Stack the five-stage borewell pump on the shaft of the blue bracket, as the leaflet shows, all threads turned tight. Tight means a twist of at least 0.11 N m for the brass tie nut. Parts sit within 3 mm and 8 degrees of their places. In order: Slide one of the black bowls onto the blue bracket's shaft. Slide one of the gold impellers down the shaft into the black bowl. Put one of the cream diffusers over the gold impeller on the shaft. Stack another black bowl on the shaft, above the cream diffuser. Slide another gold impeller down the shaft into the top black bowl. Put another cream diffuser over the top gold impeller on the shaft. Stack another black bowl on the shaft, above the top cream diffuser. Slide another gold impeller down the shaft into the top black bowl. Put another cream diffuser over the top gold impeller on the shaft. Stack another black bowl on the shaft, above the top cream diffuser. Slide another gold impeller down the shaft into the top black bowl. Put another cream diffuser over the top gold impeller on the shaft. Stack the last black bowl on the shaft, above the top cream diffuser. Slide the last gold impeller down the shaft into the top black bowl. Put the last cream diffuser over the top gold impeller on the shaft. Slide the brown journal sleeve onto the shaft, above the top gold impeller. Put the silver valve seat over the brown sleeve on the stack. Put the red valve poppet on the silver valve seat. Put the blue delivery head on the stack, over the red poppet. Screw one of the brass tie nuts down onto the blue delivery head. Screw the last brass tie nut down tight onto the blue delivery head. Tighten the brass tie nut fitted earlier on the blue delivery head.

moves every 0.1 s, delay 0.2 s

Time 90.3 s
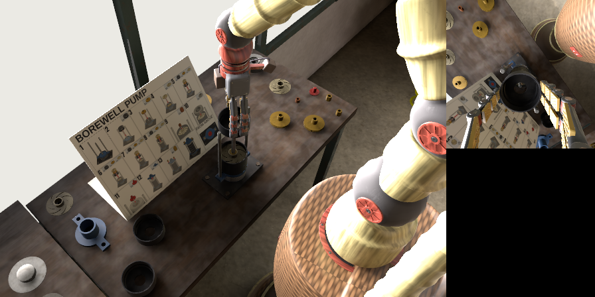C554 R503698420500600499520499402084e553556363

R501505499
R501512499
R501522499
R500528500
R501535500
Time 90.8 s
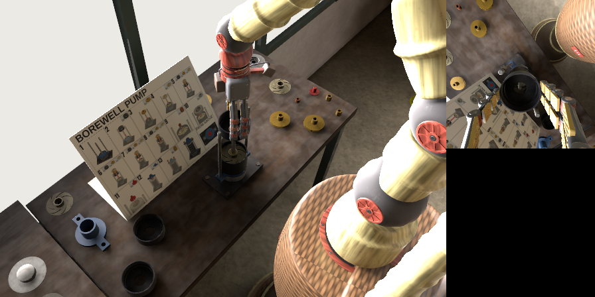C554 R503701419500600499520499402084e552557364

R501538500
R501536499
R501531499
R501523499
R501518499
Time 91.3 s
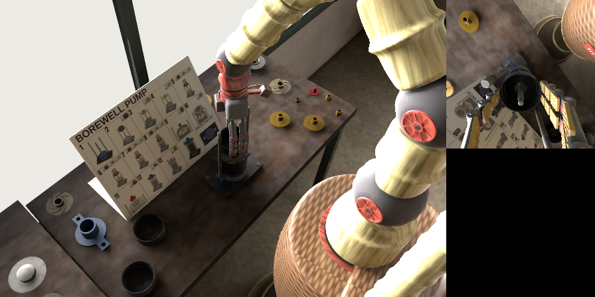C554 R503720420500600499520499402084e543564374

R501512500
R501508500
hold
hold
hold
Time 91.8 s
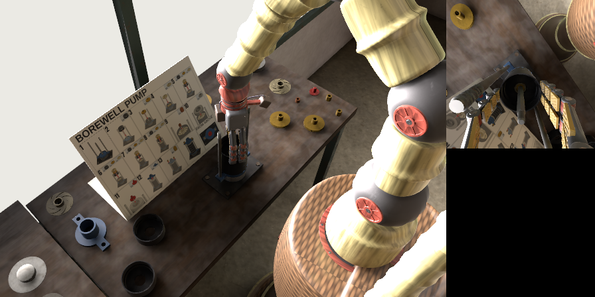C554 R503728420500600499520499402084e539569379

R500499499500500500510
hold
hold
R501499500
hold
hold
